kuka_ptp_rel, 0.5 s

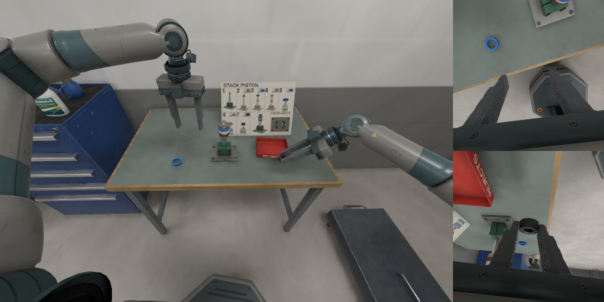R joints 64 50 -66 96 -72 65 -53, 627 -164 915, 2 71 -71, -100 3 1, 32. L joints 107 41 -94 104 104 -94 63, 587 212 1071, 0 0 -100, -1 -100 0, 72. Torso joints 690. Base. Head 8 45. Camera 140 12 1417, 69 10 -71, 14 -99 0

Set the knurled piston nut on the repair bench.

R: PTP_REL {A1 0.02, A2 -0.28, A3 -0.05, A4 -0.51, A5 0.05, A6 0.14, A7 -0.21}
R: GRIP(20.4)
L: PTP_REL {A1 -0.18, A2 -0.12, A3 -0.07, A4 -0.48, A5 -0.07, A6 0.02, A7 -0.36}
SET_base({forward 9.2, left 0.1, turn_left -0.04})
